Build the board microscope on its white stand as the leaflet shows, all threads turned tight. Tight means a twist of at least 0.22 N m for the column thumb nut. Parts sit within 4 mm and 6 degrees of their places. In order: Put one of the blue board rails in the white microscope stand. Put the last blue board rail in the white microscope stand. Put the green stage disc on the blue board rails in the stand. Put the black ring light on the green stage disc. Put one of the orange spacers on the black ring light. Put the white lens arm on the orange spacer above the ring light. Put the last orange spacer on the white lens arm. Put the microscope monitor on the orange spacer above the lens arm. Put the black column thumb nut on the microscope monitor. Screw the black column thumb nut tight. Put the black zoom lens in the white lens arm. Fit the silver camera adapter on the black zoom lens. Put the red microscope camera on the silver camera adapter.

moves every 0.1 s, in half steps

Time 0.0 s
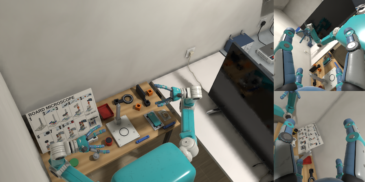C552 R551796479401507492492505600126t500427623i572500623m500572623r428500623e611859507 L480795408593506537538497407126t500573623i573500623m500427623r427500623e422863397

R501498498 L501498498
R499500502506500499500 L503492493497502497500
R493502505514502498500 L508482483492508491500
R487508510524504496500 L514472473487512484500
R482514516532504492500 L516468467482516478500
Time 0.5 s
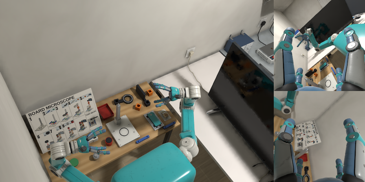C552 R549797480401510494494495600126t500427623i572500623m500572623r428500623e611859507 L482792405595502532532489406126t500573623i573500623m500427623r427500623e423862398

R481520521536504490500 L516466464480520476500
R482522522536502490500 L515464463478522477500
R482522522536502490500 L513466462476522478500
R482522519537502489500 L510468462477522481500
R482522519537502489500 L509468463477522481500
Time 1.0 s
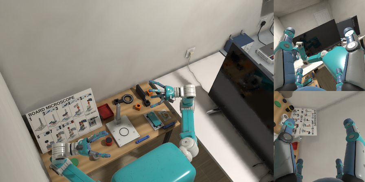C552 R543805487402521502494459591126t500427623i572500623m500572623r428500623e611860507 L486782394598485513506463407126t500573623i573500623m500427623r427500623e424861400

R484524520536500488500 L506466464475522483500
R485524521536500488500 L503468464475524483500
R485524519536498488500e496506499 L502468466475524483500
R486526517534498486500 L503470471475524483500
R486526520534498486500 L505468478475522483500
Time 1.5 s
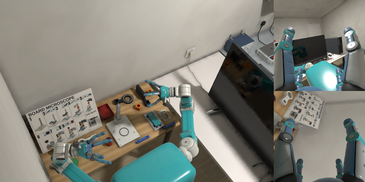C552 R539813493405530509486433573126t500427623i572500623m500572623r428500623e611862507 L486773385595470496479443420126t500573623i573500623m500427623r427500623e425860401

R489526520534496486500 L507468488475522483500
R488526518534496484500 L507468495474520481500
R489526520534494484500 L507468501474520481500
R491526518534494484500 L506470505475518480500
R491530518534494484500 L507470511476518478500
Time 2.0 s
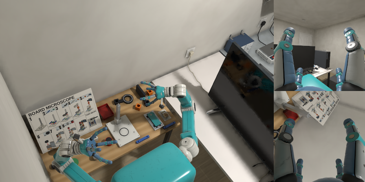C552 R536820498409539515473418550126t500427623i572500623m500572623r428500623e613863506 L488766385588454489457433440126t500573623i573500623m500427623r427500623e426860403

R492528517534492484500 L506472512475518477500
R493528518532492482500 L506474515476518478500
R493528518531492481500 L503476518476518478500
R493530518531490481500 L501478521475518477500
R495532516531488481500 L500482523476518476500
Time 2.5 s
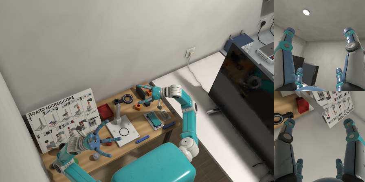C552 R534830504416549522453413517126t500427623i572500623m500572623r428500623e615864506 L488758391572431488432434468126t500573623i573500623m500427623r427500623e426863403

R496530517531488481500 L500484526479518475500
R496530517529488483500 L499486527479518475500
R497532516529488480500e504508498 L495490529479518475500
R499532514529488480500 L493494531479518475500
R500530516529486480500 L492498532477518474500
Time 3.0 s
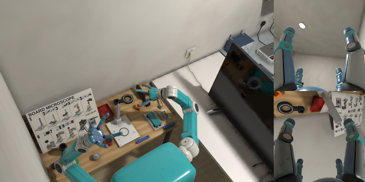C552 R533840509423557527438423487126t500427623i572500623m500572623r428500623e617865505 L486756400551414493414449493126t500573623i573500623m500427623r427500623e428867404

R502530517528486479500 L491500534477518474500
R500532516528486479500 L489504532480516474500
R502532514525484479500 L490508535480516474500
R502522510518488484500 L491506527485512480500
R502508504 L497502510
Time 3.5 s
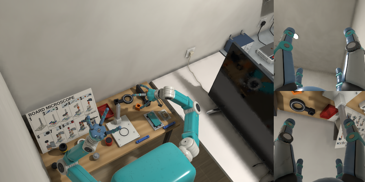C552 R533848514430564531429440463126t500427623i572500623m500572623r428500623e620865505 L482758409531405503406469512126t500573623i573500623m500427623r427500623e430871405

L501498498498502499500
R500496497500500500500
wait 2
R501498498
hold
L502496494
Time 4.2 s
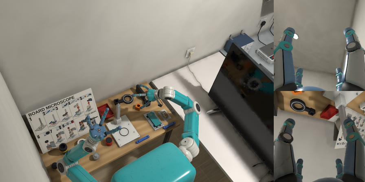C552 R533848513430564531429440463126t500427623i572500623m500572623r428500623e620865505 L482757409531405503406469513126t500573623i573500623m500427623r427500623e430871405

hold
L503496497
hold
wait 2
R501492498 L503494497
R501486498e504488498 L503486497e500490497
